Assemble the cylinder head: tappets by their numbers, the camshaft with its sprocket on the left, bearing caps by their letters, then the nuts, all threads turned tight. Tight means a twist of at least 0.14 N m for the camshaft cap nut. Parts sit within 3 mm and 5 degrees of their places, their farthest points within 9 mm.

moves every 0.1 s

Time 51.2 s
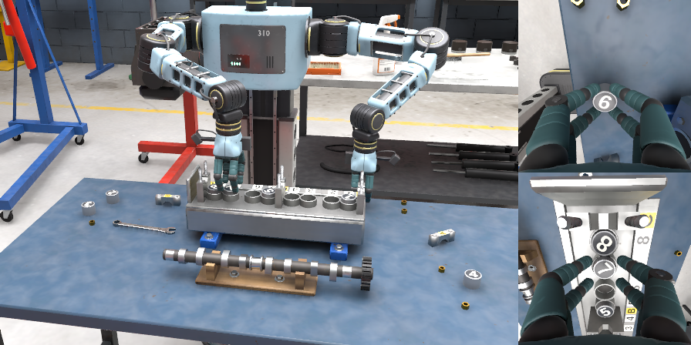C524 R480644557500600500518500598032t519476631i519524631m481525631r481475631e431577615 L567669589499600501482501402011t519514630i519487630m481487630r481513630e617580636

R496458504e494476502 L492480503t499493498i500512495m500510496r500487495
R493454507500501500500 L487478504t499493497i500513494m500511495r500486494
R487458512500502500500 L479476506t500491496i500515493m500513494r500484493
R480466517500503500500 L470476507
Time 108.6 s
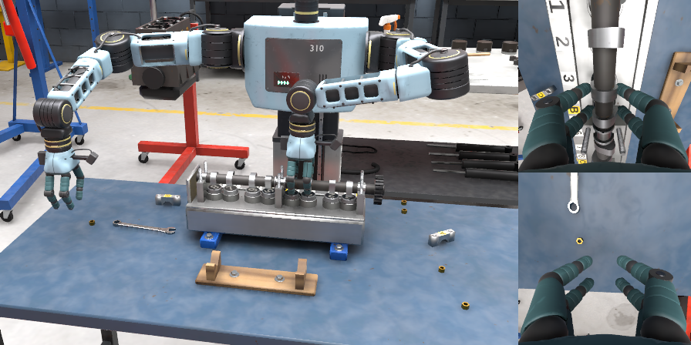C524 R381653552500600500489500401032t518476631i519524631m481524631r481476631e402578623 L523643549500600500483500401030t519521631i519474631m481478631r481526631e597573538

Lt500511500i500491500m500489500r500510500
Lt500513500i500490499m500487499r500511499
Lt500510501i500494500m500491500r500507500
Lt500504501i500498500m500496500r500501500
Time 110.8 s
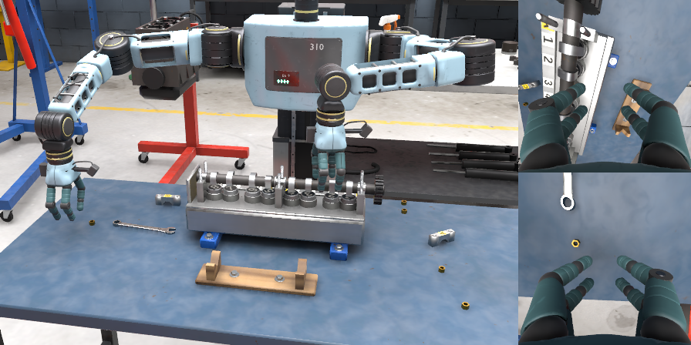C524 R380660552500600500489500401032t518476631i519524631m481524631r481476631e402578621 L538630527499600501510501401050t519533631i519467631m481466631r481533631e613568543

L538509444499481500500
L536508448499482500500
L533508453499484499500
L528508461499486499500
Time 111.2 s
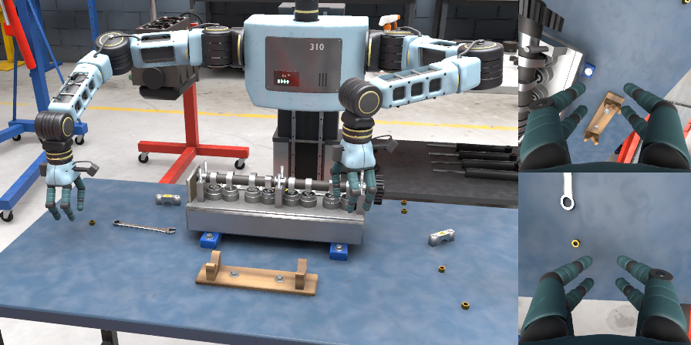C524 R380660552500600500489500401032t518476631i519524631m481524631r481476631e402578621 L549633510499600501529501404050t519533631i519467631m481466631r481533631e617570545

L522508469499488499500
L515507479499491500500
L510506487499494500500
L506504494499496500500
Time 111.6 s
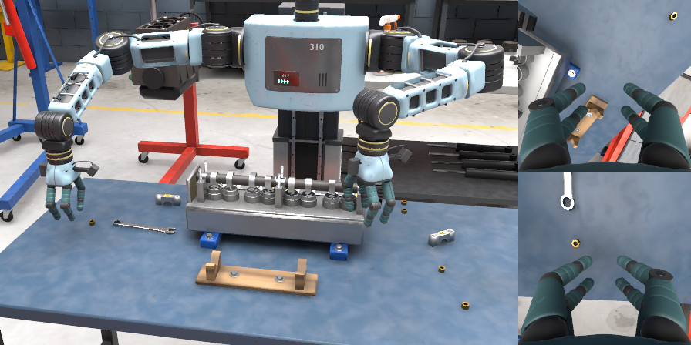C524 R380660552500600500489500401032t518476631i519524631m481524631r481476631e402578621 L554635501499600501540501408050t519533631i519467631m481466631r481533631e618572545

L504503498
hold
hold
hold
hold
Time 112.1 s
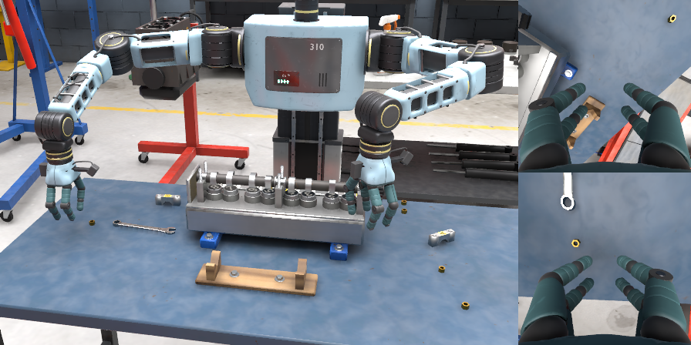C524 R380660552500600500489500401032t518476631i519524631m481524631r481476631e402578621 L555636501500600500542500409050t519533631i519467631m481466631r481533631e618572545

B495504500
B487512500
B477522499
B468530498
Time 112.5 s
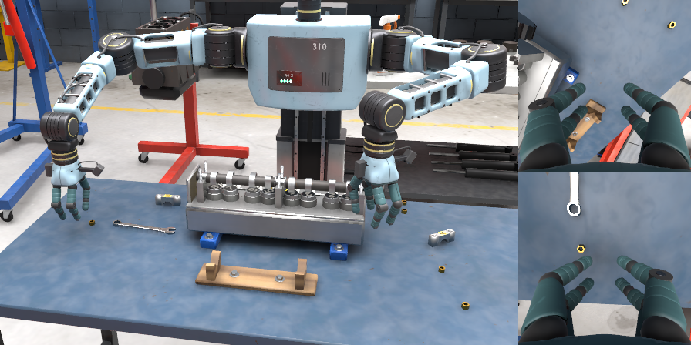C524 R385661556500600501489501401032t518476631i519524631m481524631r481476631e407578625 L559637504500600500542500409050t519533631i519467631m481466631r481533631e623572549

B460537498
L502499502 B455541499
B452544499
B451545498
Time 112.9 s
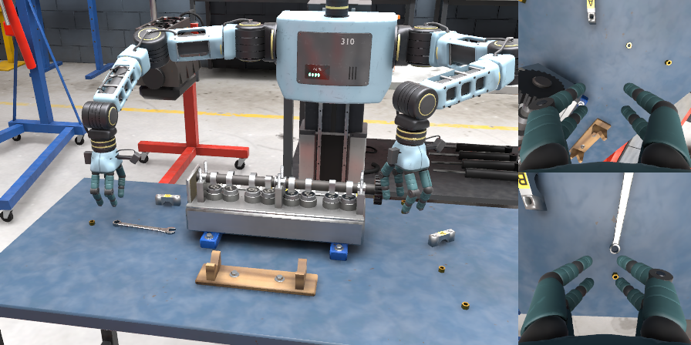C524 R405660572500600500489500401032t518476631i519524631m481524631r481476631e427578640 L579636519499600500541500409050t519533631i519467631m481466631r481533631e642572563

B452545498
B455542498
B460537499
B467531499
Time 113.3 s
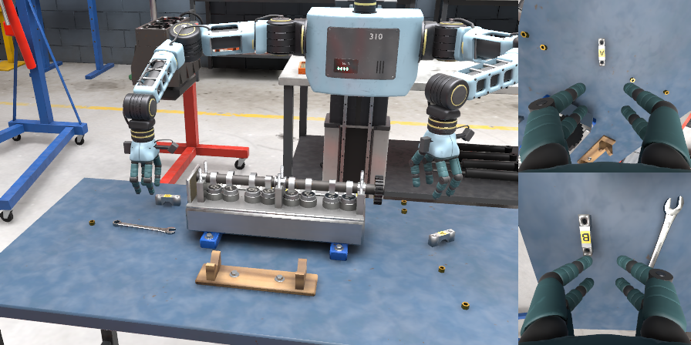C524 R425660588499600500488500401032t518476631i519524631m481524631r481476631e447578656 L599636535499600500541500409050t519533631i519467631m481466631r481533631e662572577

B475523499
B485514499
B494506500
hold
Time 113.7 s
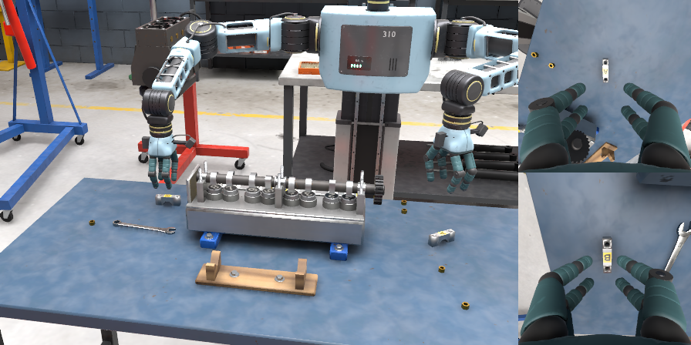C524 R433660594499600500488500401032t518476631i519524631m481524631r481476631e456578662 L607636540499600500541500409050t519533631i519467631m481466631r481533631e669572583

hold
hold
hold
hold
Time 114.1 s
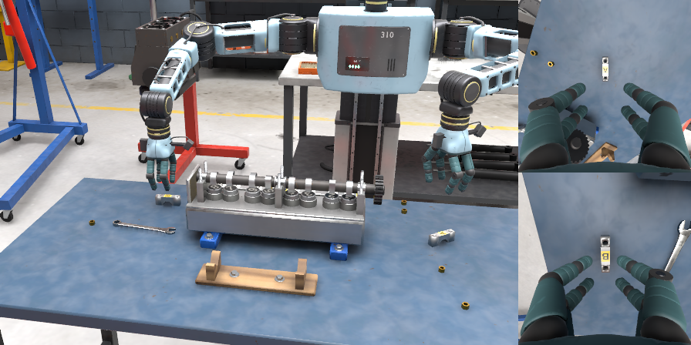C524 R432661594500600500488500401032t518476631i519524631m481524631r481476631e455578662 L606636540500600500541500409050t519533631i519467631m481466631r481533631e670572583

hold
hold
Rt500502500i500499500m500498500r500502500 Lt500498500i500501500m500501500r500499500
Rt500503499i500496499m500495499r500505499 L501500501t500488500i500512500m500512500r500488500
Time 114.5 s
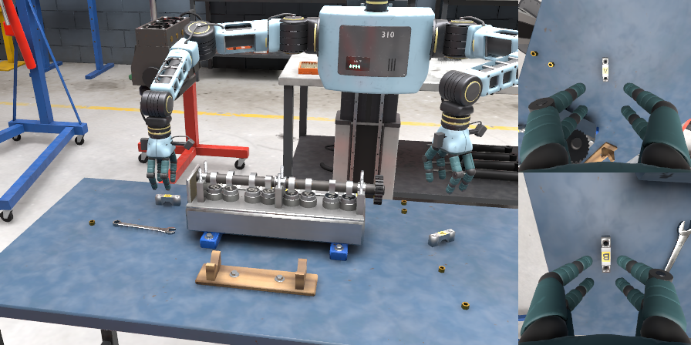C524 R432660594500600500488500401032t518476631i519524631m481524631r481476631e455578662 L606636540500600500541500409050t519533631i519467631m481466631r481533631e670572583

Rt500510497i500485496m500484495r500516495 L502501502t500488500
R503498501t500504499i500494499m500493498r500507498 L504506502t500495499i500505500m500505499r500495500
R504499500t500511497i500485495m500485495r500516495 L505512502t500488496i500518495m500518494r500482495
R505499500t500496502i500505502m500506502r500493502 L506522501t500498500i500504500m500504500r500497500
